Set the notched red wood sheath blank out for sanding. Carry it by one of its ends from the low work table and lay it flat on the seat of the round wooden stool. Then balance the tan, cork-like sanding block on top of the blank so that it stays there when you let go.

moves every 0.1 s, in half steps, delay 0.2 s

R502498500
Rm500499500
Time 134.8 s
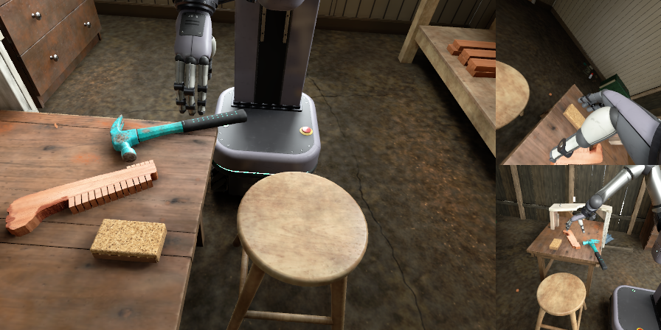C546 R487574366500600500493500400081t513490603i518589604m503590605r489590602e466486445

Ri498500500m500484499r500491501
Ri496500500m500463488r500464495
Ri496500500m501453468r502446473
R500500502i497500500m502464463r502456456
Rm501484473r502480460
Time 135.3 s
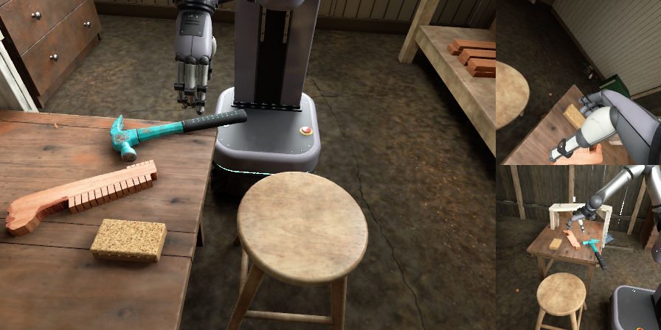C546 R487574366500600500493500400073t513490603i515589604m503562599r489566601e466486445

Rm501496488
Rm500499494
Rm500500496r500500498
R489508498499494504500m500500497r500500499
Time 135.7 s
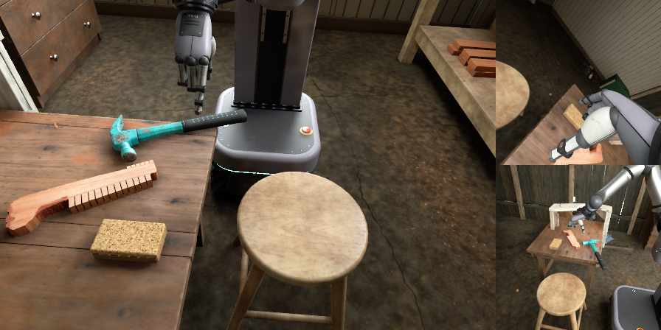C546 R487574366500600500493500400061t513490603i513589604m505537566r491534557e466486445

R469526497501486512500
R446546495500478518500
R431560493499472523500
R423566492497470525500
